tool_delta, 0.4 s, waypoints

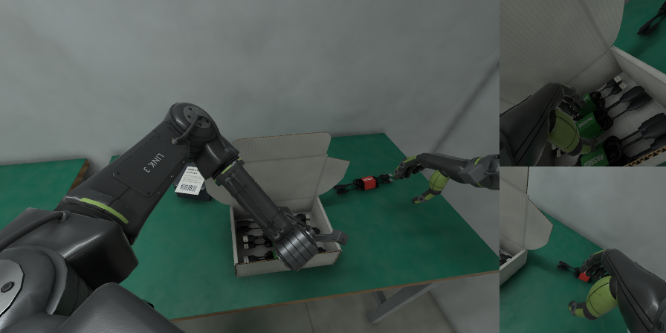R 392 438 372, -20 98 9, -18 -13 97, 56, tips 15 11 124, 21 82 125, 4 83 125, -13 83 122, -27 85 109. L 88 586 333, -1 99 14, 10 14 -98, 57, tips 15 -8 123, 21 -79 125, 4 -79 125, -13 -77 122, -28 -75 109. Base. Head 29 44. Camera 634, 0 70 71, 100 0 0

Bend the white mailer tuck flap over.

R500500500500500500501t500500500i500499500m500500500l500500500 L500490429493500500495t500496501i500501500m500501500r500497500l500493500 B500500500
